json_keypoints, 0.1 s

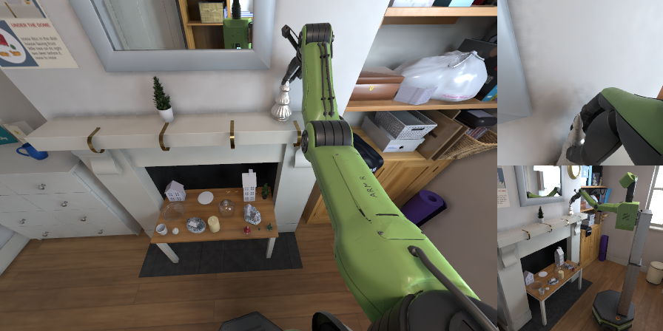R 788 -344 914, 43 28 -86, 63 -78 6, 22, tips 17 24 125, 26 60 127, 6 61 126, -10 43 56. Base. Head -14 45. Camera 128 -20 1158, 69 -18 -70, -25 -97 0
{"arm": {"points": [737.3, -377.8, 1016.8, 775.3, -327.6, 912.6, 801.5, -359.9, 914.9], "thumb": [16.7, 24.0, 124.8], "index": [25.6, 59.9, 126.8], "middle": [6.2, 61.5, 125.7], "ring": [-10.0, 42.8, 55.8]}, "base": [0.0, 0.0, 0.000], "head": [-0.249, 0.781]}

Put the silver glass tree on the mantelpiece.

{"arm": {"points": [738.1, -377.8, 1014.9, 772.9, -324.1, 910.2, 804.7, -363.4, 912.9], "thumb": [16.1, 18.4, 124.3], "index": [25.5, 66.9, 125.8], "middle": [6.2, 68.0, 125.3], "ring": [-10.0, 42.4, 56.8]}, "base": [-0.2, 0.0, 0.000], "head": [-0.248, 0.779]}
